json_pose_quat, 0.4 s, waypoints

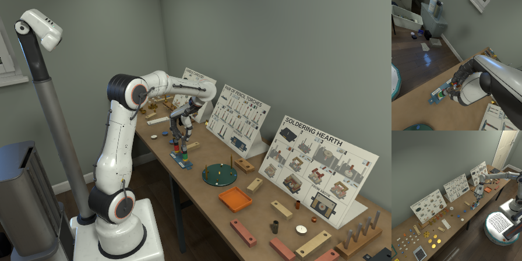R 406 410 167, 1 1 -100, -60 80 0, 25, tips 22 43 177, 34 89 178, 8 90 178, -14 58 94, -31 55 84. Base. Camera 153 -734 827, 24 85 -48, 95 -30 -7
{"arm": {"position": [0.406, 0.410, 0.167], "rotation": [0.008, -0.318, 0.948, 0.001], "gripper": 0.025, "thumb": [0.022, 0.043, 0.177], "index": [0.034, 0.089, 0.178], "middle": [0.008, 0.090, 0.178], "ring": [-0.014, 0.058, 0.094], "little": [-0.031, 0.055, 0.084]}, "base": [0.000, 0.000, 0.000]}

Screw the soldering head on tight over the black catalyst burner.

{"arm": {"position": [0.406, 0.411, 0.167], "rotation": [0.006, -0.316, 0.949, 0.001], "gripper": 0.015, "thumb": [0.022, 0.049, 0.177], "index": [0.034, 0.083, 0.178], "middle": [0.009, 0.086, 0.178], "ring": [-0.014, 0.058, 0.093], "little": [-0.030, 0.055, 0.084]}}
